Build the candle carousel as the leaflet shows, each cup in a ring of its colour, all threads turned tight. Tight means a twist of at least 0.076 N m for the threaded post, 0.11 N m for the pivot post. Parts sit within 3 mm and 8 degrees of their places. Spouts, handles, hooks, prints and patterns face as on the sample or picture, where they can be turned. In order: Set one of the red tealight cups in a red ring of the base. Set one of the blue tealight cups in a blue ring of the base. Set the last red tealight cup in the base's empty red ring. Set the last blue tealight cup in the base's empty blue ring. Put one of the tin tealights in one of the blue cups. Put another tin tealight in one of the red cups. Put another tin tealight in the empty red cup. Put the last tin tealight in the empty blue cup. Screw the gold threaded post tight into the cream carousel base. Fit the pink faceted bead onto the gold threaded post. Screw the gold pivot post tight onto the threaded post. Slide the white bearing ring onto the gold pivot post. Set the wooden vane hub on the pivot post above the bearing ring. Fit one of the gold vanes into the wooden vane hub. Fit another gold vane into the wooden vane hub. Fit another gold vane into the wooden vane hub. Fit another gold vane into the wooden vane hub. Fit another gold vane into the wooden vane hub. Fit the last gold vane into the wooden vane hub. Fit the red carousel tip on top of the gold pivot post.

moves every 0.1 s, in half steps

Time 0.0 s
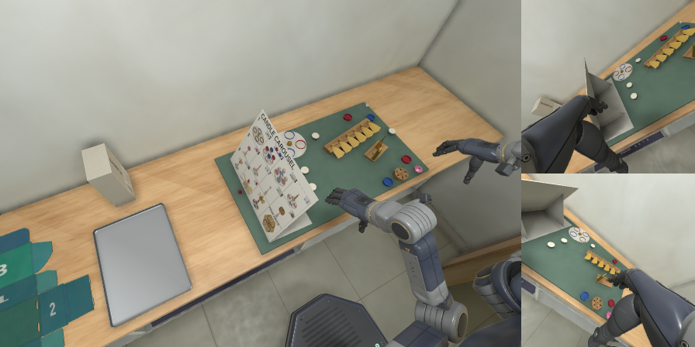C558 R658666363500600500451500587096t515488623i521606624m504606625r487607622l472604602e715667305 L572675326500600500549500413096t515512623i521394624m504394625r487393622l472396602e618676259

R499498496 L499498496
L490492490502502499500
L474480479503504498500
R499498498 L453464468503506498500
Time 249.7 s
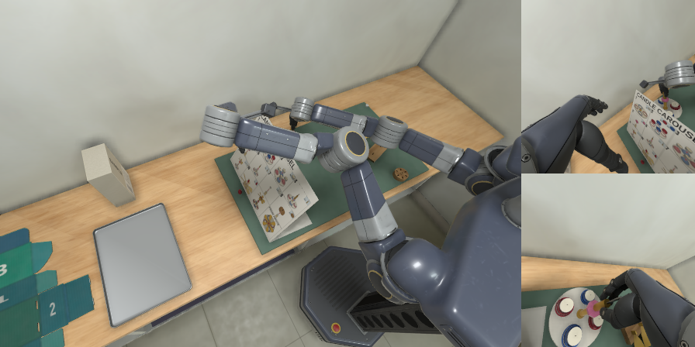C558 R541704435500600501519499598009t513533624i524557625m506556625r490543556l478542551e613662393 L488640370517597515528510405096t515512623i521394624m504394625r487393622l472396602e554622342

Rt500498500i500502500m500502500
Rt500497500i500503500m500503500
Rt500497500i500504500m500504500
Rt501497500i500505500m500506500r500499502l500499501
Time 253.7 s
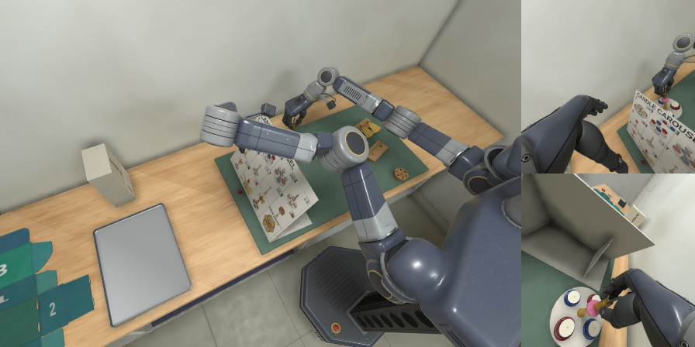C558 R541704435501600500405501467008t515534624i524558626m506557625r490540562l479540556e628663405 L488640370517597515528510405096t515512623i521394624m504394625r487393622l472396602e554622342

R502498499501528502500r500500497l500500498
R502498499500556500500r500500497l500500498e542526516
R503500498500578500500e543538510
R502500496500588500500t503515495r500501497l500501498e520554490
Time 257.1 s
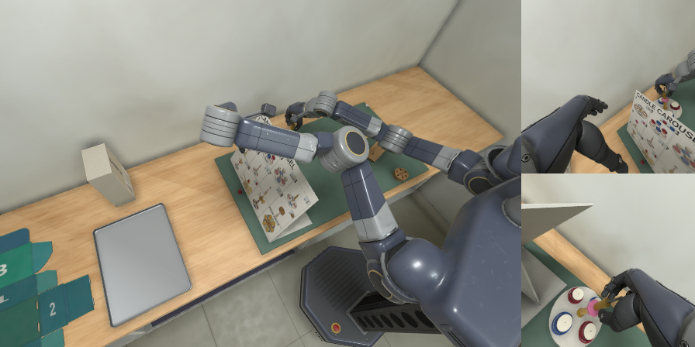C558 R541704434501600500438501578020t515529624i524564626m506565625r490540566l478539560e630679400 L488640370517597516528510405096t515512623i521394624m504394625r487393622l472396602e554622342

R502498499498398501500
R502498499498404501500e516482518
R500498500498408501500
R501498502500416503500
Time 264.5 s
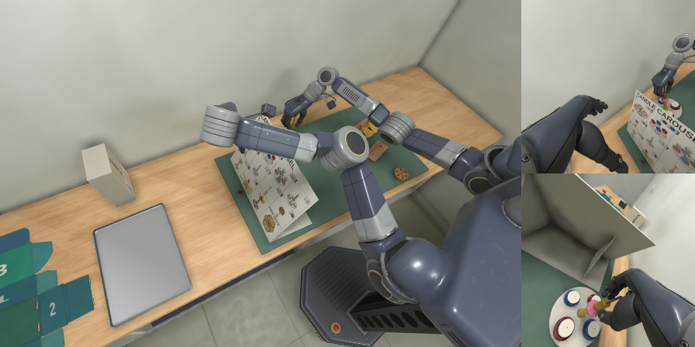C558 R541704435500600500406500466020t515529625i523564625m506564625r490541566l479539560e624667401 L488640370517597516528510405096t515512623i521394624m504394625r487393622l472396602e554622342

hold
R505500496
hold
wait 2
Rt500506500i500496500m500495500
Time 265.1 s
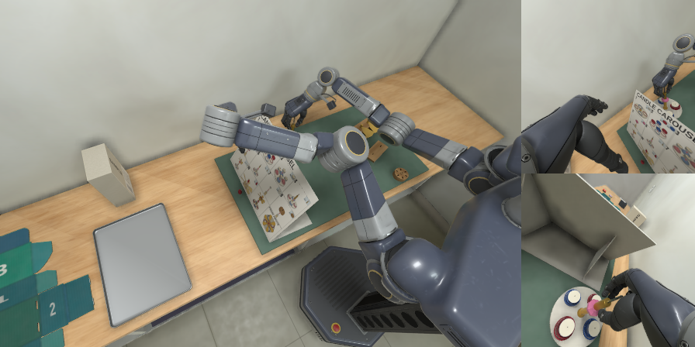C558 R541704435500600500406500467020t515529625i523564625m506564625r490541566l479539560e624668401 L488640370517597516528510405096t515512623i521394624m504394625r487393622l472396602e554622342

hold
Rt500506500i500496500m500495500
Rt500504500i500496500m500495500
Rt500501499i500495500m500495500
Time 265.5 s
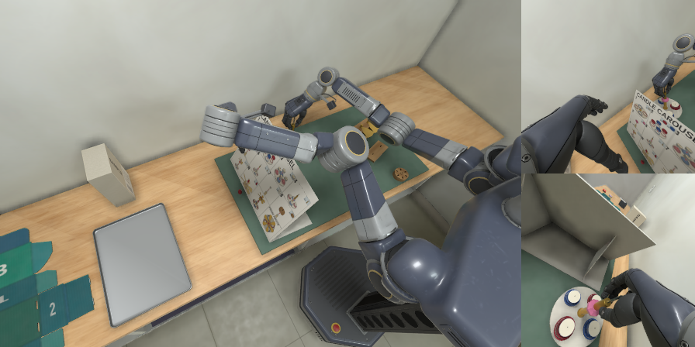C558 R541704435500600500406500467011t515533625i524561625m506559626r490541566l479539560e624668401 L488640370517597516528510405096t515512623i521394624m504394625r487393622l472396602e554622342

Rt501506498i500499499m500498499
Rt501512496i499497498m500497497r500500498l500500498
Rt502517495i499496498m500495497r500500497l500500497
Ri499494498m500494497l501500497
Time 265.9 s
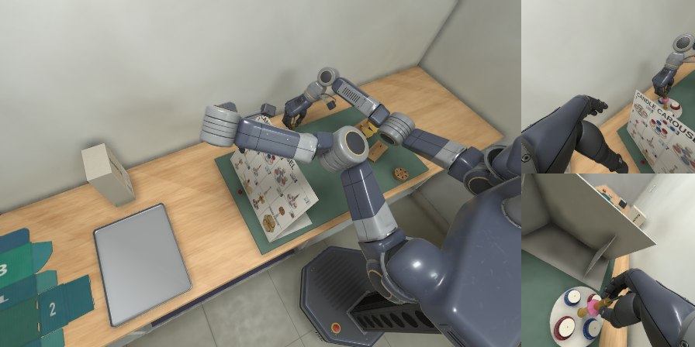C558 R541704435500600500406500467009t515535624i524560625m506559625r490541564l479539558e624668401 L488640370517597515528510405096t515512623i521394624m504394625r487393622l472396602e554622342

Rr500500497l501500497
Rr500500497
R502498496500510500500t501514495l500500498
R500498497500526500500r500500497l500500498
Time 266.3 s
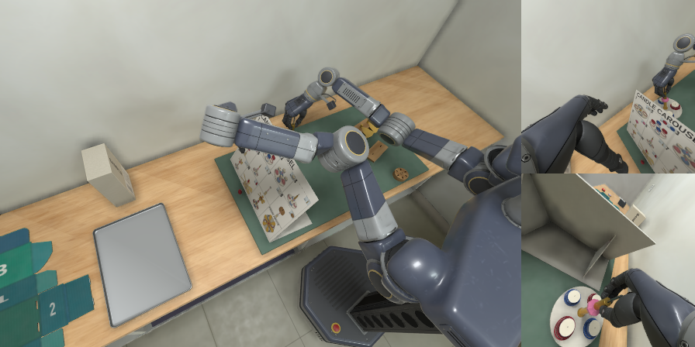C558 R541704435500600500405500469009t515535624i524560625m507559625r490540561l479539555e625669401 L488640370517597515528510405096t515512623i521394624m504394625r487393622l472396602e554622342

R500498497502552499500
R502498496502576499500r500501497l500501498e526568485
R503498498501592502500
R502498499501598502500
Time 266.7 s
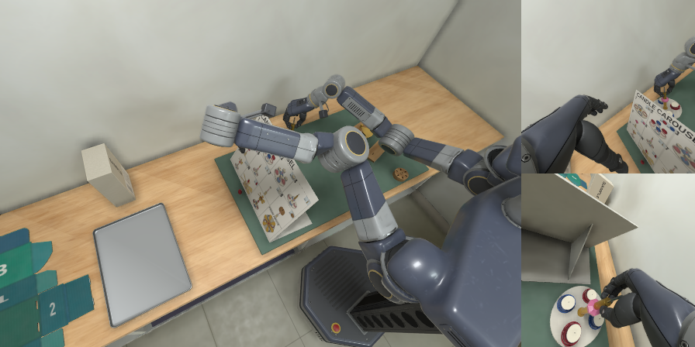C558 R541704435501600500402501521008t514535624i524560625m507559625r490541558l479540553e631682399 L488640370517597515528510405096t515512623i521394624m504394625r487393622l472396602e554622342

R500498497500602500500t502514495r499501498l500501499
R499498498500606500500
R500498500502606499500
R500498500502606499500r500501499l500501499
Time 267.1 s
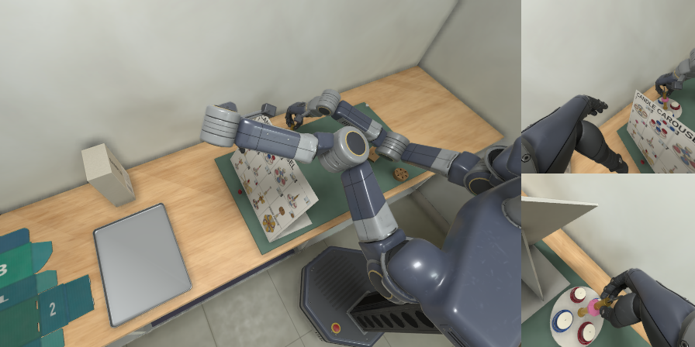C558 R541705434500600499446501584009t514535624i524559625m507558625r490542556l478541552e626684394 L488640370517597516528510405096t515512623i521394624m504394625r487393622l472396602e554622342

R500498500502604499500
R501496502502598499500
R503496500502580499500
R503496500502542499500t504515495
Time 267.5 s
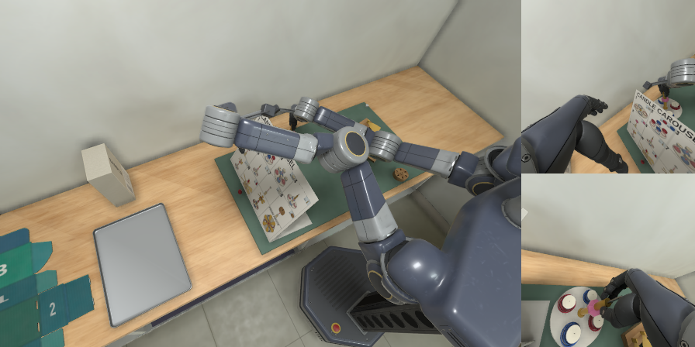C558 R541705434500600500514500599009t514535624i524559625m507558625r490543556l478542551e611673386 L488640370517597516528510405096t515512623i521394624m504394625r487393622l472396602e554622342

R503496500502512499500
hold
hold
Rt503509497i499497499m499496498
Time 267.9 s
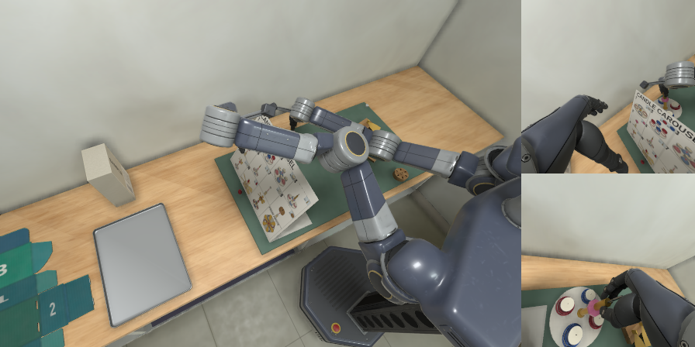C558 R541705434500600500519500598009t514535624i524559625m507558625r490543556l478542551e610672385 L488640370517597516528510405096t515512623i521394624m504394625r487393622l472396602e554622342

Rt500502500i500499500m500499500
R504498502t500499500i500501500m500501500
Rt500498500i500503500m501503500
Rt500497500i500504500m500504500
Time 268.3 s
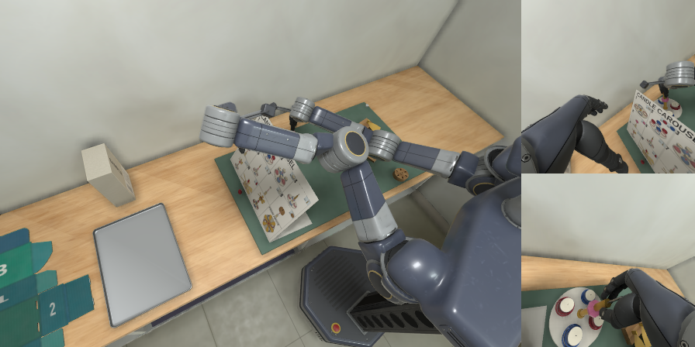C558 R541704435500600501519499598013t513532625i524560625m506560625r490543556l478542551e610672385 L488640370517597516528510405096t515512623i521394624m504394625r487393622l472396602e554622342

Rm500504500
Rt501498499i500501500
R503498498
R503498498500498500500t501499500m500501500r500499502l500499502
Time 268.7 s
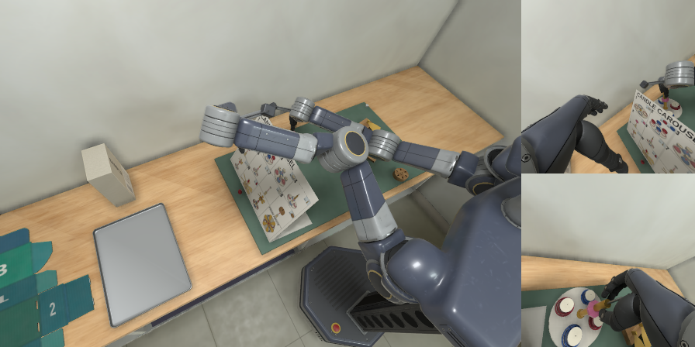C558 R541704435500600500519500598018t514529624i524563625m507563625r490543556l478542551e610671385 L488640370517597516528510405096t515512623i521394624m504394625r487393622l472396602e554622342

R503498498500488500500i500501500r500499503l500499503
R504500499500468500500r500498507l501498506
R504500499498434501500r500499506l501499504e552546533
R504500499497408500500l500500503
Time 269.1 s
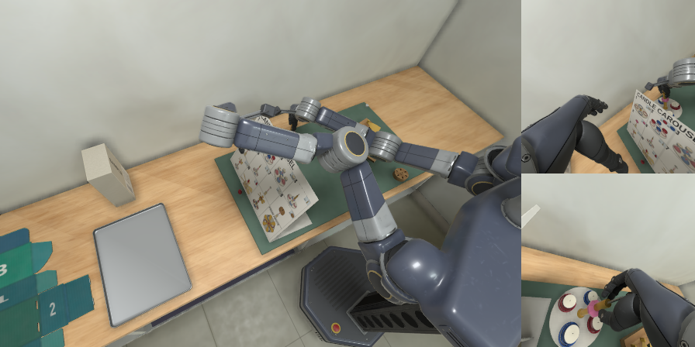C558 R541704434500600500492500600020t514529625i524564625m507564625r490540562l478540556e616678389 L488640370517597516528510405096t515512623i521394624m504394625r487393622l472396602e554622342

R504498499500398500500r500500502l500500502
R504498499500394500500r500500502
R502498499498394501500r500500502
R502498499498396501500r500500502l501500501
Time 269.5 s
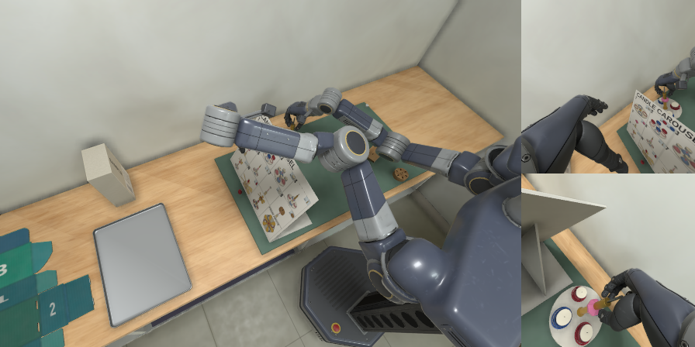C558 R541704434501600500423501564020t514529625i524564625m507564625r490540565l478540558e629685395 L488640370517597516528510405096t515512623i521394624m504394625r487393622l472396602e554621342

R503498500498396501500
R501496502500400503500
R502498499500414503500l500499501e482444523
R500498497498426501500
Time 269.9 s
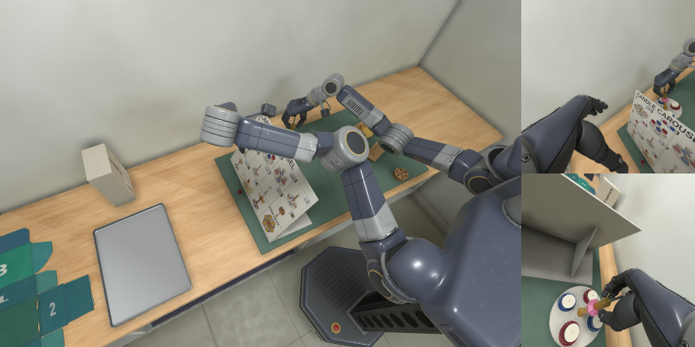C558 R541705435501600500400501496020t514529625i524564625m507564625r490540566l479539559e629678400 L488640370517597515528510405096t515512623i521394624m504394625r487393622l472396602e554622342

R502498499500436500500
R502498496500460500500
hold
hold
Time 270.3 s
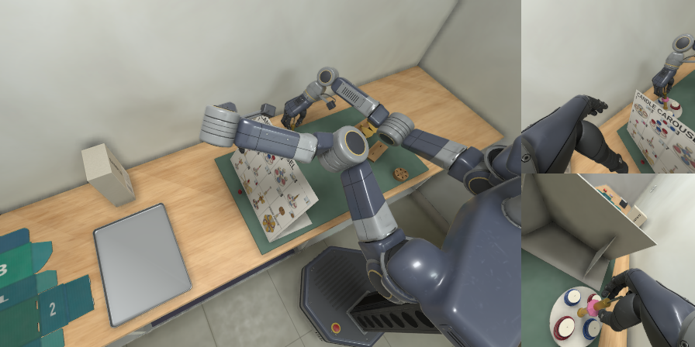C558 R541705435501600500406501466020t514529625i524564625m507564625r490540566l478539560e623667400 L488640370517597516528510405096t515512623i521394624m504394625r487393622l472396602e554622342

hold
hold
R503498498
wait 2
Rt501505500i500497500m500496500
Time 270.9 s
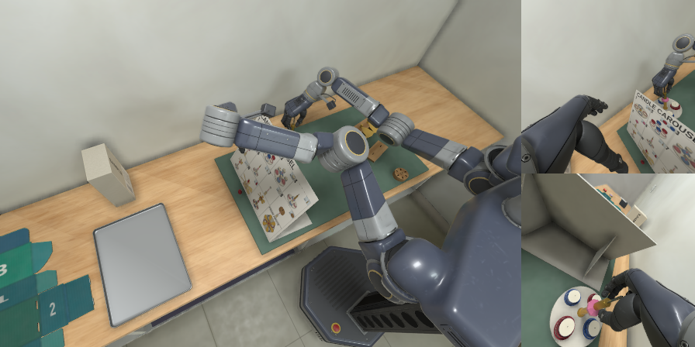C558 R541704435501600500406501466020t514529625i524564625m507564625r490540566l478539560e623668400 L488640370517597516528510405096t515512623i521394624m504394625r487393622l472396602e554622342

Rt501506500m500495500
Rt501506500i500496500
R502498499t500505500i500496500m500495500
Rt500500499m500498500
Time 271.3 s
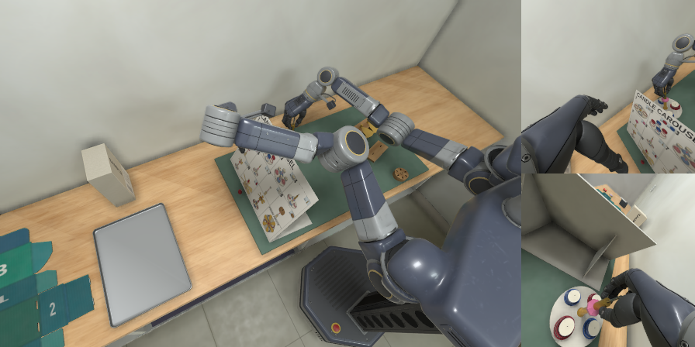C558 R541704435501600500406501466011t515533625i524560625m507559626r490540566l478539560e623667400 L488640370517597516528510405096t515512623i521394624m504394625r487393622l472396602e554622342

Rt500506498i499499499m500498499
Rt501512496i499497499m499497498r500500497l501501498
Rt502517495i499495498m499495497
Rt501515495r500500497l501501497
Ri499493498m500495498r500500497l501500497
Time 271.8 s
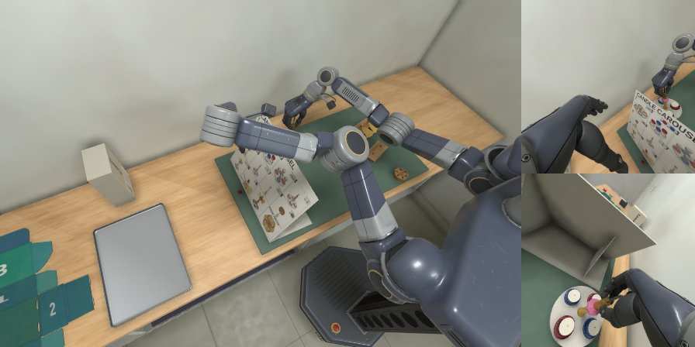C558 R541704435501600500406501466008t515536624i524560625m506558624r490540563l479540557e623667400 L488640370517597515528510405096t515512623i521394624m504394625r487393622l472396602e554622342

Rr500500497
R502496496501508502500r500500497l500500498
R502498496501524502500r500500497l500500498
R502498496500550500500
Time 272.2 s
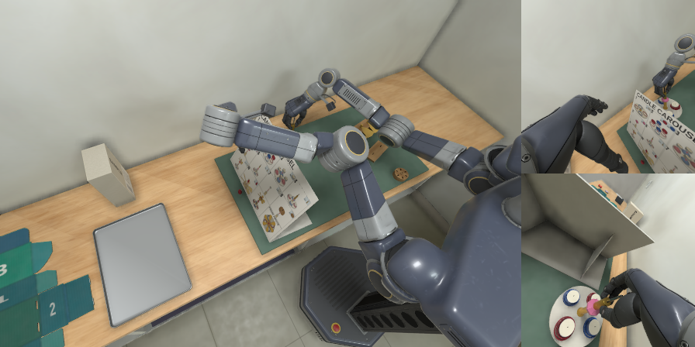C558 R541704435500600501404501471008t515535624i524560625m506557624r490540560l479540555e626671400 L488640370517597515528510405096t515512623i521394624m504394625r487393622l472396602e554622342

R502498496500574500500r500501497l500501498e526564488
R500498497500590500500
R500498497500598500500
R500498497500600500500t503514496r499501499l500501499
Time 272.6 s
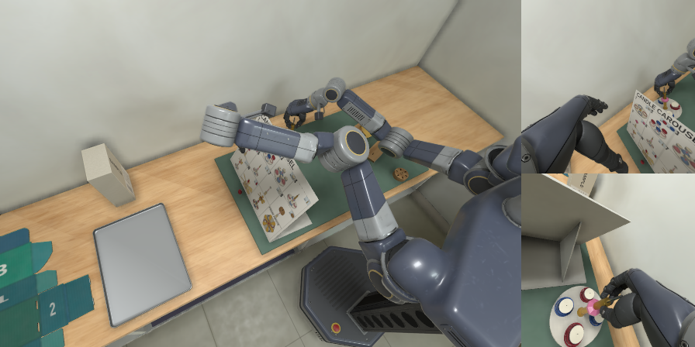C558 R541704435501600500407501537008t514535624i524560625m506557624r490541557l479541552e630684397 L488640370517597515528510405096t515512623i521394624m504394625r487393622l472396602e554622342

R500498497501604502500
R499498498503582500500
R500496500503540500500m500496498r500501499
hold
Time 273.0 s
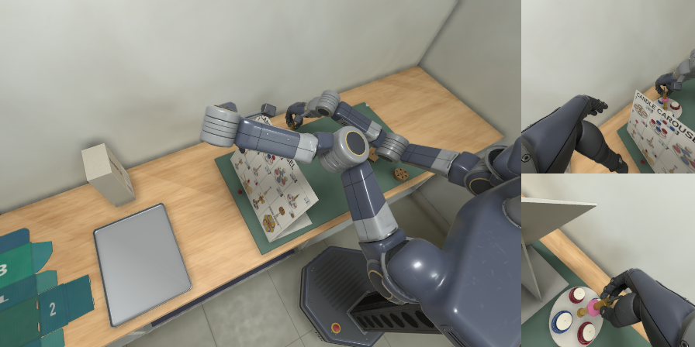C558 R541704434500600500441500581008t514535624i524559625m506557624r490542556l478541552e627685393 L488640370517597516528510405096t515512623i521394624m504394625r487393622l472396602e554622342

hold
R500498500499544498500
R500498500499590498500
R500498500502600499500
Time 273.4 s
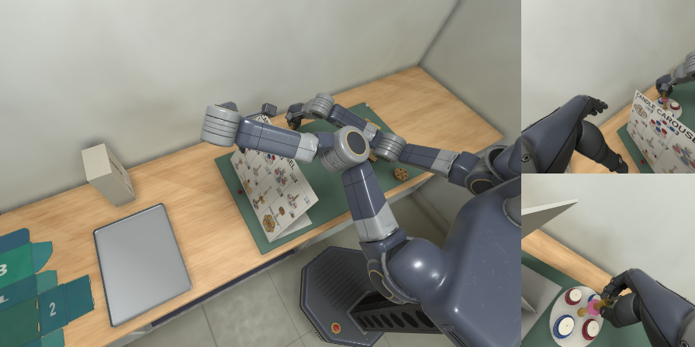C558 R541704434500600499471501596008t514535624i524559625m506557624r490542556l478541551e620682391 L488640370517597515528510405096t515512623i521394624m504394625r487393622l472396602e554622342

R500498500502594499500
R501498502502568499500
R503498500502530499500t505515495m500497499l500500499
hold
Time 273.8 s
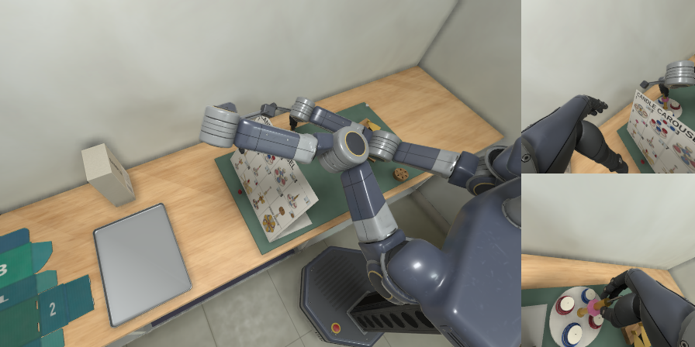C558 R541704434500600500519500598008t513535624i524559625m506558624r490542556l478542551e610672385 L488640370517597516528510405096t515512623i521394624m504394625r487393622l472396602e554622342

hold
Rt505514496r500501500
Rt502507498i499497499m500498499
Rt500499500i500501500m500501500r500499500
Rt500498500i500502500m500502500r500499500
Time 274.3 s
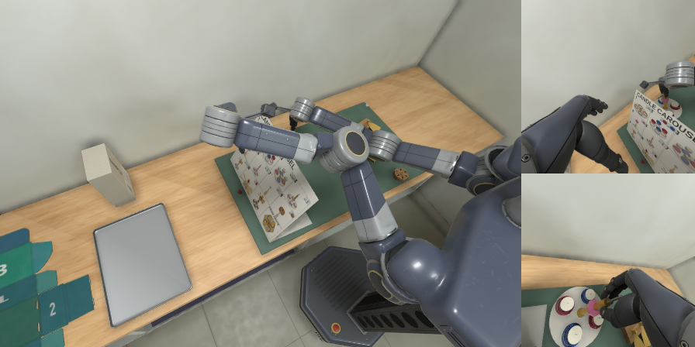C558 R541704434500600500519500598009t513534624i524559625m506558625r490543556l478541551e610671385 L488640370517597516528510405096t515512623i521394624m504394625r487393622l472396602e554622342

Rt500498500i500503500m500503500
R503498500t501497500i500504500m500504500
Ri500502500
Rt501498500i500501500
Rm500501500r500499502l500499501
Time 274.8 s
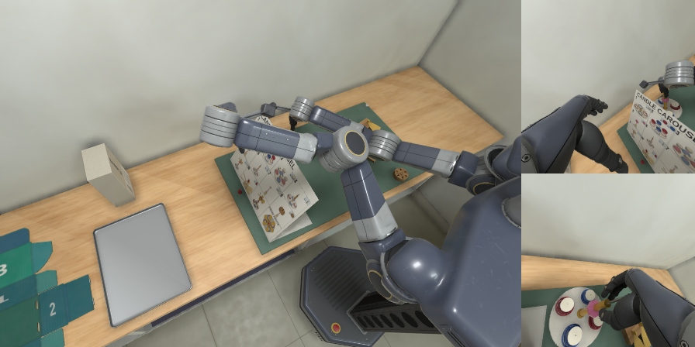C558 R541704435501600500519500598018t514530625i524563625m506563625r490542556l478541550e609671385 L488640370517597516528510405096t515512623i521394624m504394625r487393622l472396602e554622342

R504498499500494500500i500501500m500501500r500499504l501498505
R504498499500486500500r500497504l501499504
R504500499500458500500t501500499r500499506l501498504
R503500500500424500500l500499504e559554536
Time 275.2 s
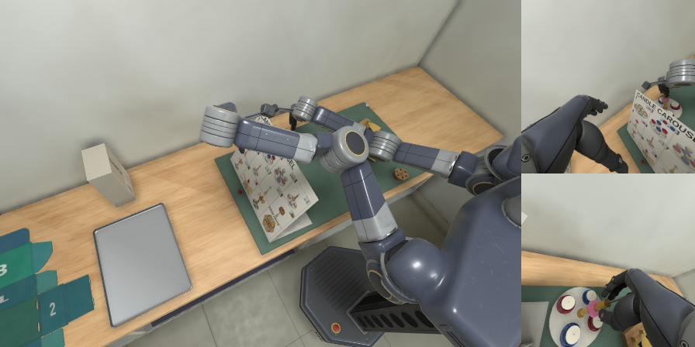C558 R541704435501600500503500600019t514529624i524564625m506564625r490539561l478540555e613676387 L488640370517597516528510405096t515512623i521394624m504394625r487393622l472396602e554622342

R504500499498404501500t501500500m500501500
R504498499498396501500r500500502l500501503
R503498500500394500500r500500502l501500502
R502498499500394500500r500500502
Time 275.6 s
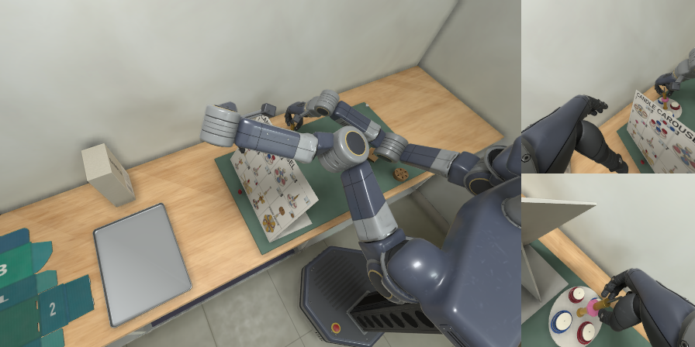C558 R541705435501600500433501574020t515529624i524564625m506564625r490540565l478539559e627685394 L488640370517597516528510405096t515512623i521394624m504394625r487393622l472396602e554622342

R502498499498396501500
R502498499498398501500
R502496499500404503500
R502496499500418503500e482438523
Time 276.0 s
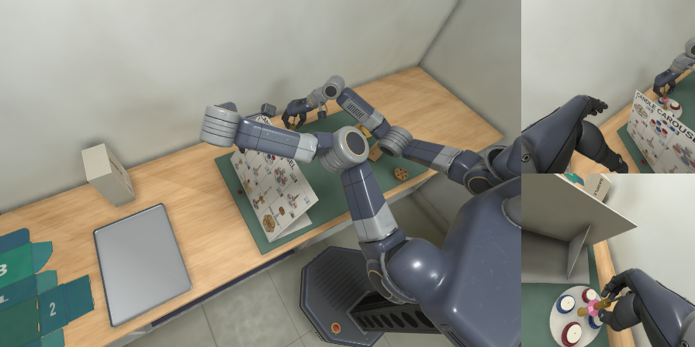C558 R541704435501600501400501507020t515529624i524564625m506564625r490540566l479539560e629680398 L488640370517597516528510405096t515512623i521394624m504394625r487393622l472396602e554622342

R502498499498428501500
R503498500498442501500
R502498496498468501500
hold
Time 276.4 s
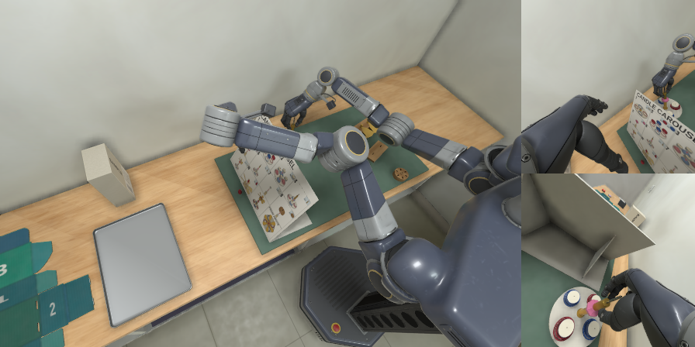C558 R541704435500600499406500466020t515529624i524564625m506564625r490540566l479539560e623667400 L488640370517597516528510405096t515512623i521394624m504394625r487393622l472396602e554622342

hold
hold
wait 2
Rt500505500i500496500m500496500
hold
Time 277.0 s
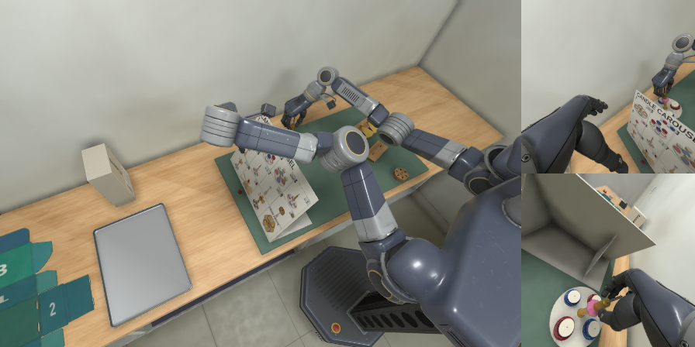C558 R541704435500600500406500466018t515530624i524563625m506564625r490540566l479539560e623667400 L488640370517597516528510405096t515512623i521394624m504394625r487393622l472396602e554622342

Rt500505500i500496500m500496500
Rt500501500i500495500m500496500
Rm500496500
Ri499500500m500496501
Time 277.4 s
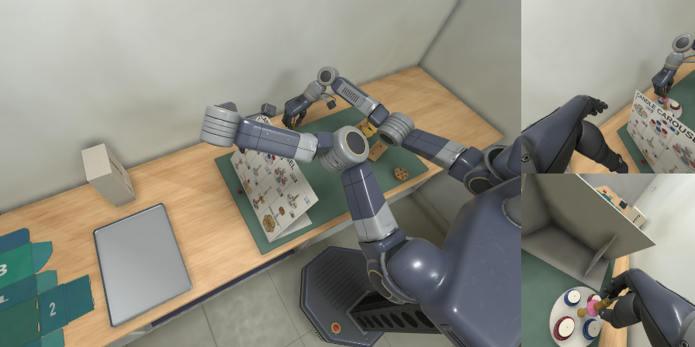C558 R541704435500600500406500466011t515532625i525559626m506558625r490540566l479539560e623667400 L488640370517597516528510405096t515512623i521394624m504394625r487393622l472396602e554622342

Rt500503499i499498499m501500500
Rt501509498i499496499m500499499r500500499l500501499
Rt501513496i499493498m500497497r500500497l500500497
Rt501511497l501500497
Rm500496498r500500497l501500497
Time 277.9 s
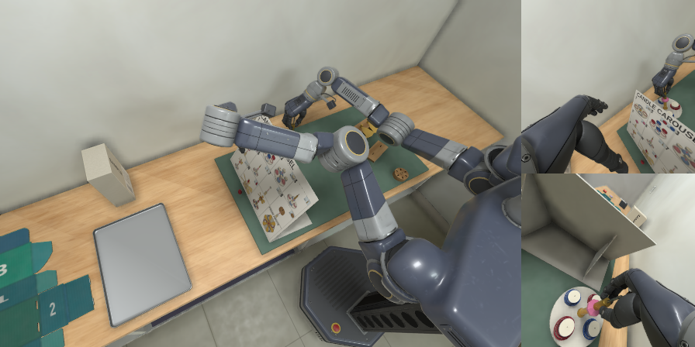C558 R541704435500600500406500466009t515534624i524559626m506558625r490540563l479539557e623667400 L488640370517597515528510405096t515512623i521394624m504394625r487393622l472396602e554622342

R503498498r500500497l501501497
R503498498501504502500t501510497
R503498498501512502500r500500497l500500498
R504498499502530499500r500501497l500500498
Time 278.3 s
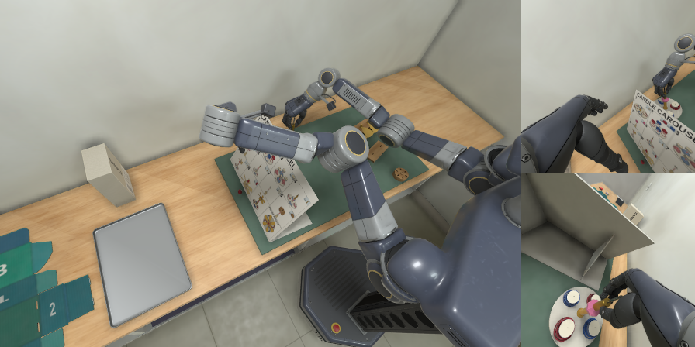C558 R541704435500600500404500473009t514534624i524559626m507558625r490540560l479540554e625670400 L488640370517597515528510405096t515512623i521394624m504394625r487393622l472396602e554622342

R503498498502558499500
R503500498500580500500e524568482
R503500498500594500500t502511497i498493498r499501498l500501499
R503498498500602500500t502512496m499495498
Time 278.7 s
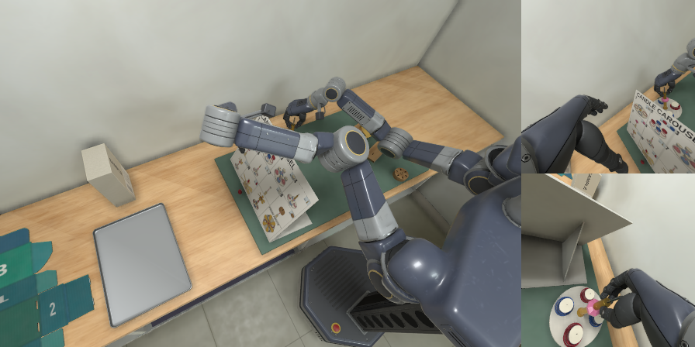C558 R541704435501600500406501534009t514535624i524559626m507558625r490541557l479540552e630683397 L488640370517597516528510405096t515512623i521394624m504394625r487393622l472396602e554621342

R502498499500604500500t503514496i498492497m499494498l500501499
R502498499500600500500i498491497r500501499l500501499
R502498499501566502500
R503498500501526502500r500502499
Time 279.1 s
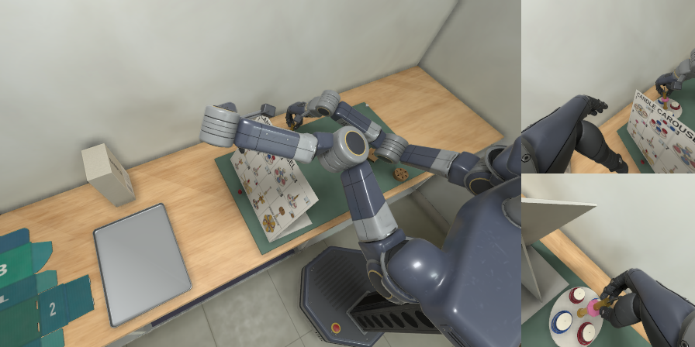C558 R541704435500600500441500581008t514534624i524558626m506557625r490542556l478542551e626685393 L488640370517597516528510405096t515512623i521394624m504394625r487393622l472396602e554621342

R503498500t502513496i499493497m500496498
Rt502510497i499494498m500498499
R503498500500504500500
R502498499499540498500
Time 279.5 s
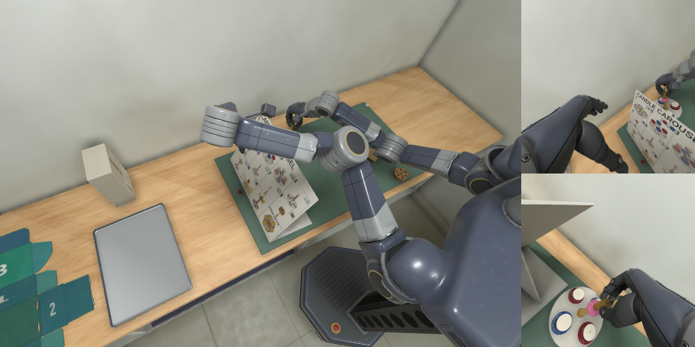C558 R541704435500600500446500584008t515534625i524559626m506557625r490543556l478542551e626685393 L488640370517597516528510405096t515512623i521394624m504394625r487393622l472396602e554621342

R502500499499582498500
R500498500502596499500
R501498502503594500500t502512497i498493498m500497499
R503498500503570500500t503514495m500496498
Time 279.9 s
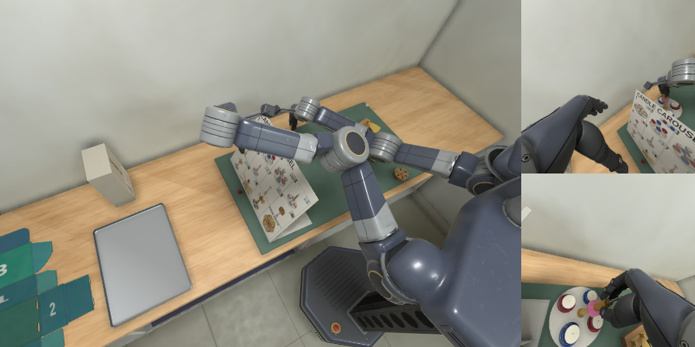C558 R541704435500600500511500599008t514534625i524558626m506557625r490543556l478542551e613676386 L488640370517597516528510405096t515512623i521394624m504394625r487393622l472396602e554621342

R504498499502532499500t503516495i498493498
R504498499500508500500i499492497
hold
hold
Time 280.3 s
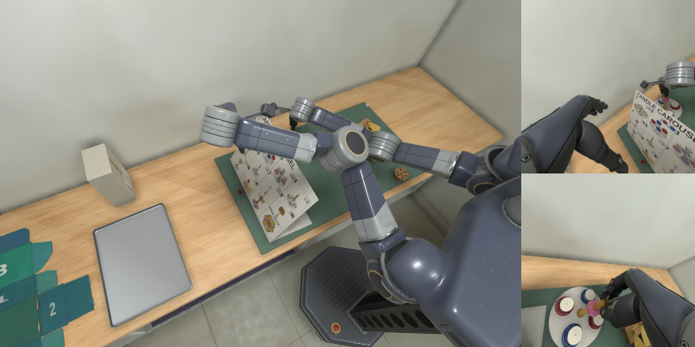C558 R541704434500600500519500598008t514534624i525558625m506557624r490543556l478542551e609672384 L488640370517597516528510405096t515512623i521394624m504394625r487393622l472396602e554622342

Rt502508498i499496499m500498499
Rt499500500i499500500m500500501
Rt500499500i499502500m500502500
Rt500497500i499503500m500503500
Rt500497500i500504500m500504500
Rt501496500i500505500m500505500r500499502l500499501
